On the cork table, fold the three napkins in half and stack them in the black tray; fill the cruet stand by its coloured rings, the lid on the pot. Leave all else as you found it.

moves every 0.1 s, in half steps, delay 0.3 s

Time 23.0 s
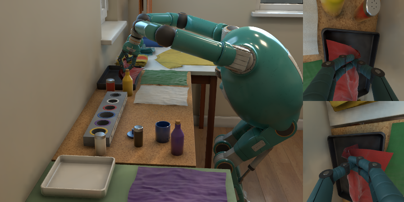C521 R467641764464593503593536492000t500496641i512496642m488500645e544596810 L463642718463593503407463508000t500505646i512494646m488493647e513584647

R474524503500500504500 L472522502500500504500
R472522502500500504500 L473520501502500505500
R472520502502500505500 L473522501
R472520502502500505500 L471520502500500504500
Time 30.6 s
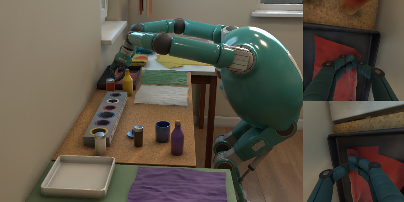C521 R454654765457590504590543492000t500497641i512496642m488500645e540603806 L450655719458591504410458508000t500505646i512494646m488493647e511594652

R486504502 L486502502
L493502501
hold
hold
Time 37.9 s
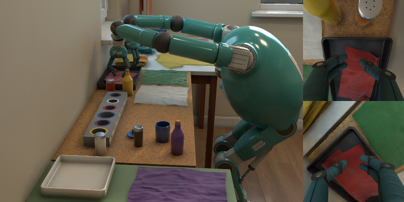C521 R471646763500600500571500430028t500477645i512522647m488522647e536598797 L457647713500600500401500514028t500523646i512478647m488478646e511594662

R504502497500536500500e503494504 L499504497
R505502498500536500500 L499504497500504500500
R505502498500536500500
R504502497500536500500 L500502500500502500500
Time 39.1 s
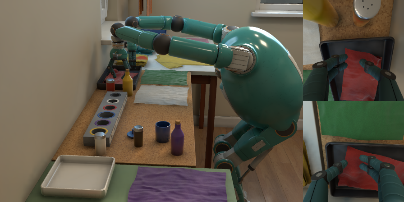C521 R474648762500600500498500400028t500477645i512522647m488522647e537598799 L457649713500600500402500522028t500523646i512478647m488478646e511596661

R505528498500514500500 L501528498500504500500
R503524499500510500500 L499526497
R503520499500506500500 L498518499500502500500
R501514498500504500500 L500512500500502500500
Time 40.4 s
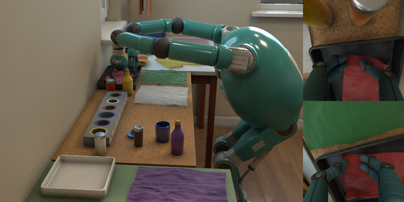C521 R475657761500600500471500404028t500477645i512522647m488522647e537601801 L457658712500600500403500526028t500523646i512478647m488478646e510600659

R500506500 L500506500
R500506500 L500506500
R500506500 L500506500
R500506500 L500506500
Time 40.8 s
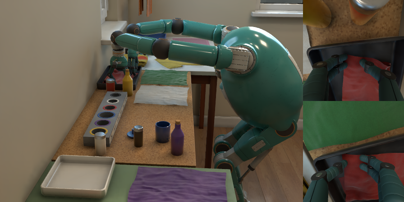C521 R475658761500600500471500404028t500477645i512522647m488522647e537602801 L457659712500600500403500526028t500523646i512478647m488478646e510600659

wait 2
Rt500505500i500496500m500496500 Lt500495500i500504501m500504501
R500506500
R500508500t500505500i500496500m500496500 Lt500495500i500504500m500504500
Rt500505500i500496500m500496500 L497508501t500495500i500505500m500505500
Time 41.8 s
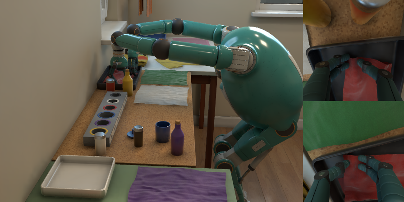C521 R475658760500600500471500404018t500483645i512519646m488517646e537602801 L458659712500600500403500526016t500517646i512484646m488484646e510601659

Rt500504500i500495500m500495500 L499508497t500495500i500504500
Rt500504500i500494500m500495500 Lt500495500i500504500m500504500
Rt500504500i500494500m500494500 Lt500495500i500504500m500504500
Rt500504501i500494500m500494500 Lt500494499i500504500m500504500
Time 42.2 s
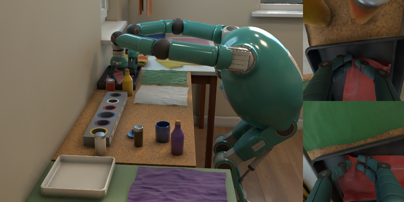C521 R475658760500600499471499404009t500488645i512516647m488514647e537602801 L458659712500600500403500526005t500511646i512490646m488489646e510601659

Rt500504500i500494499m500494499 Lt500494499i500505500m500505500
Rt500505500i500493499m500493499 Lt500493499i500505500m500505500
Rt500502499i500497499m500497499 Lt500498499i500506500m500506500
Rt500506497i500493498m500495498 Lt500497498i500504499m500502499
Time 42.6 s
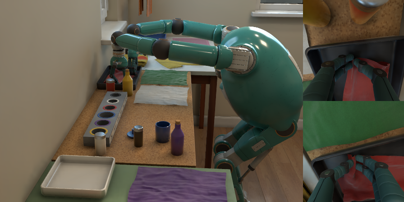C521 R475658760500600499471499404001t500493646i512512647m488510647e537602801 L457659712499600500403499526000t500508646i512493647m488492647e510601659

Rt500511495i500488496m500491496 Lt500491496i500506497m500506497
R500508504t500514493i500486495m500488495 L496508498t500485494i500509496m500509496
Lt500482492i500512495m500512495
hold
hold
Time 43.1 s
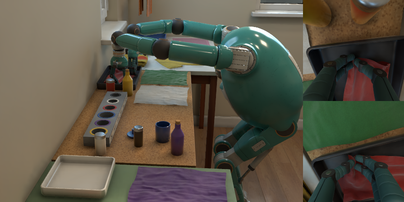C521 R475658760500600499471499404000t500495645i512512647m488508647e537602801 L458659712500600500403500526000t500509647i512495647m488493647e510601659

hold
L499508497
R500510504
hold
L497510496
R499508506
hold
L499508497
hold
R500510504
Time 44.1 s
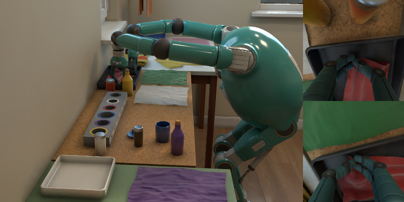C521 R475658760500600499471499404000t500496645i512509647m488508647e537603801 L458659712500600500403500526000t500507646i512496647m488494647e510601659

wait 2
R500504504 L497504496
R499500506 L497500496
R497494505501498498500 L497492496498498499500
R496484505 L499484497500496500500
R495478502502496501500 L500478500500496500500
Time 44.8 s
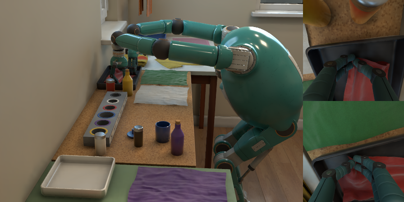C521 R475658760500600499471499404000t500496645i512507646m488508647e537602801 L458659712500600500403500526000t500507646i512496647m488494647e510601659

R495476502502496501500 L499476497500496500500
R495476502500496500500 L498476499500496500500
R495476502500496500500 L498476499500494500500
R495478502 L500478500
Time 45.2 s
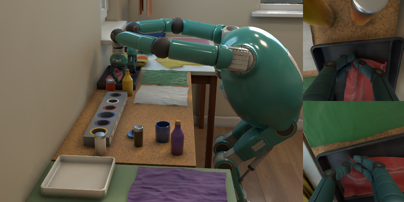C521 R474655761500600500473500404000t500496645i512507646m488508647e537601800 L457656712500600500403500524000t500507646i512496647m488494647e510599659

R495482502501498498500 L500482500498496499500
R496486503501496498500 L500486500
R497490501 L500490500
L500494500
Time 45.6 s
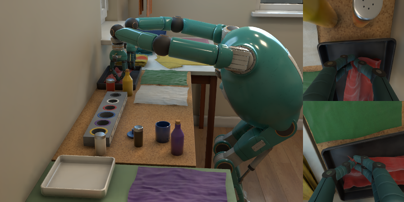C521 R473650761500600500475500403000t500496645i512507646m488508647e537599799 L457651712500600500402500520000t500507646i512496647m488494647e511597660

hold
R499500502
hold
L500500500
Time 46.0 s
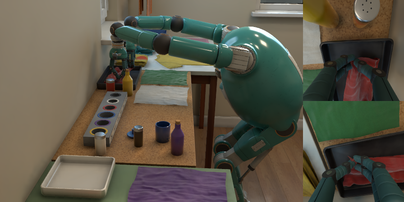C521 R472648761501600500477501403000t500496645i512507646m488508647e536598798 L457649712500600499402500520000t500507646i512496647m488494647e511596661

R497492501500498504500 L502492501501498503500
R494482504501496507500 L506484501501496507500
R490472506501496512500 L510472502501496512500
R490464506502494514500 L512464503502496514500
R489456508502492519500e512474517 L514456504503494517500
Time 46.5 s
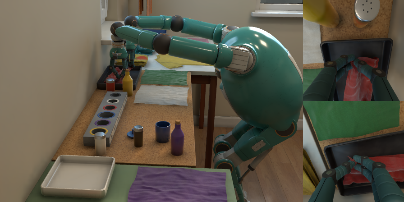C521 R472647762499600501478500402000t500496645i512507646m488508647e537598798 L457648712499600500402499519000t500507646i512496647m488494647e511595661

R492450507503490521500e515472520 L516450503504492520500
R495448506503490521500e517472521 L516448503503492521500
R496448505503490521500 L517450501503494521500
R497450505503492521500 L517450501504494520500i500507496
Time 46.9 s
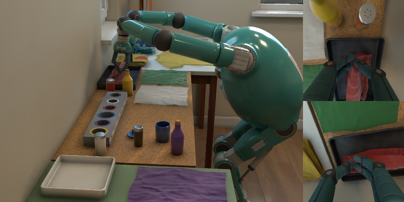C521 R469638763487599502483500401000t500496645i512507646m488508647e539594801 L460639713487599501402487515000t500507646i512496647m488494647e511590654

R501450503503492521500 L518450500504494520500
R504450500501496521500 L516450499501496521500
R509450500500498522500 L516450499501498521500
R513450500502500523500 L516450499501500521500
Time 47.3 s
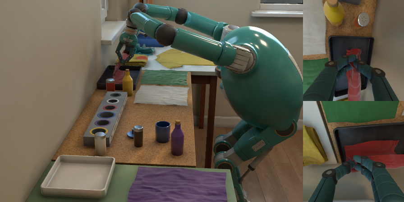C521 R468627765471596503490500401000t500496645i512507646m488508647e543589806 L463628713471596503405471509000t500505646i512499646m488494647e514582646

R518450500503500521500 L516450499502500523500
R521452499501500521500e527476522 L516452499502500523500
R522452500500500522500 L519452498501500521500
R525452499500500522500 L523452498501500521500
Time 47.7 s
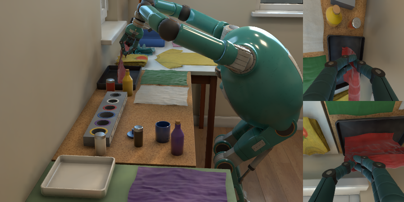C521 R470616764455589505491501400000t500496645i512507646m488508647e548585811 L466617713456590504411456507000t500505646i512499646m488494647e516576642

R525456499502500519500 L525454499501500521500
R525460499501500516500 L526460497500500518500e517474488
R525466499500500513500 L526468497500500513500e515476492
R521474497500500509500 L521476499500500509500
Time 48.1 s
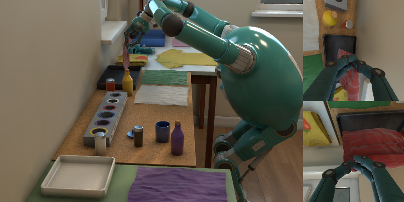C521 R475605764441580505491500400000t500496645i512507646m488508647e554581816 L470606713442581506419441507000t500505646i512499646m488494647e519571638

R516482499501500507500 L514482498500500504500
L507492499
R502498501 L503498499499500502500
hold
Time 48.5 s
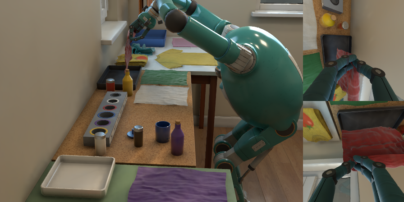C521 R480598763434575506491500400000t500496645i512507646m488508647e558578818 L475599712434575506425434506000t500505646i512499646m488494647e522566636

L500500500
hold
hold
hold
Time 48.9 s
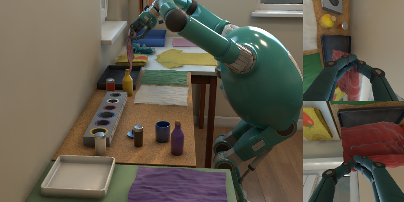C521 R481598763433574506491500400000t500496645i512507646m488508647e559578819 L476599712433574506426433507000t500505646i512499646m488494647e523565635

hold
hold
hold
hold
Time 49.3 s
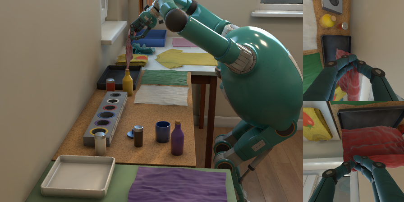C521 R481598763433574506491500400000t500496645i512507646m488508647e559578819 L476599712433574506426433506000t500505646i512499646m488494647e523565635

hold
hold
hold
hold
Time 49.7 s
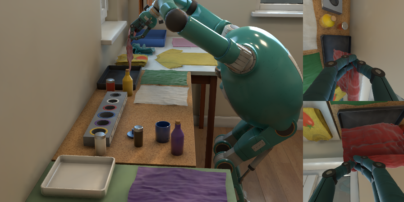C521 R481598763433574506491500400000t500496645i512507646m488508647e559578819 L476599712433574506426433507000t500505646i512499646m488494647e523565635

hold
hold
R504506500 L504504500
R510510498 L510506498
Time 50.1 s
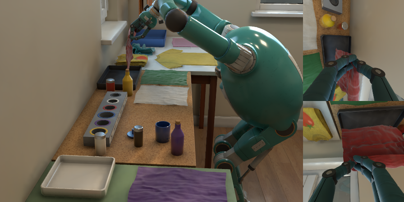C521 R481598763433574506491500400000t500496645i512507646m488508647e559578819 L476599712433574506426433507000t500505646i512499646m488494647e523565635

R512516497 L515510496
R512522497 L518514495
R513528495 L520520496
R513532495 L517524497
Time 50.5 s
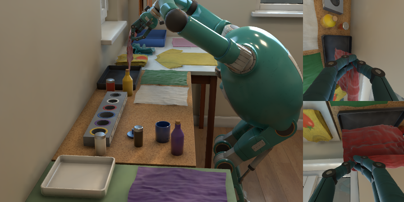C521 R482599763433574506491500400000t500496645i512507646m488508647e559578819 L477600712433574506426433506000t500505646i512499646m488494647e523565635

R511534496 L515526496
R507536499 L511528496
R503536499 L505528498
R498536499499500497500 L500530500
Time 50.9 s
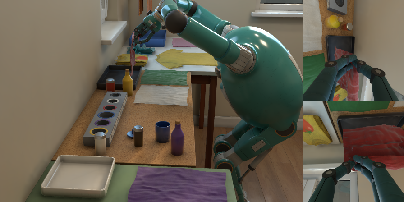C521 R485605762433574506491500400000t500496645i512507646m488508647e560580821 L481604711433574506426433507000t500505646i512499646m488494647e523566634

R491534500 L493530501
R484532501 L486530502
R481530502e495508497 L481530502e496508500
R479530503 L479528501
